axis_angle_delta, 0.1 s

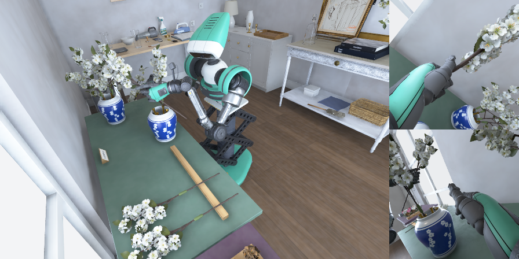R 409 -263 974, -8 95 -31, 90 20 39, 0, tips 64 96 79, 23 64 95, 5 66 100, -12 62 95, -30 56 82. L 549 81 1180, 28 -96 -8, -93 -29 23, 0, tips 54 -100 78, 22 -51 75, 5 -48 61, -12 -45 59, -29 -47 70. Base. Camera 786 1019 1591, -37 -71 -60, -85 52 -9

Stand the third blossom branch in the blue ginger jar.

right thumb: 0.0 0.0 0.0; index: 0.0 0.0 0.0; middle: 0.0 0.0 0.0; ring: 0.0 0.0 0.0; little: 0.0 0.0 0.0
left position: -1.2 -2.8 3.9; rotation: -0.55 -0.48 -0.68 13.6; thumb: 0.1 0.0 0.0; index: 0.0 0.1 -0.2; middle: 0.0 -0.1 -0.2; ring: 0.0 0.0 -0.1; little: 0.0 0.0 0.0
base: 0.0 0.0 0.0
